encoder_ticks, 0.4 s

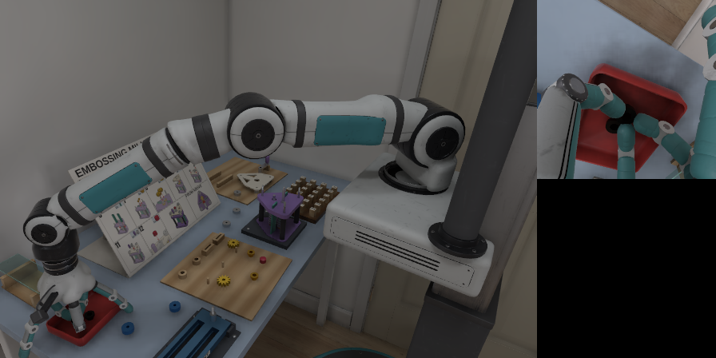R joints -46 80 41 0 59 66, 563 520 26, 0 0 -100, 94 -34 0, 15, tips 0 -16 133, 99 -32 139, 9 12 133, -9 13 132, -99 -32 139. Torso joints 721. Base. Camera -65 792 686, 47 -75 -46, -83 -55 5
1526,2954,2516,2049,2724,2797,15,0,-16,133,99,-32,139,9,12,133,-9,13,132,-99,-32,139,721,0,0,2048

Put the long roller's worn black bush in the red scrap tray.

1527,2966,2508,2049,2718,2797,17,0,-17,133,99,-32,139,10,13,133,-10,14,132,-100,-32,139,721,0,0,2048
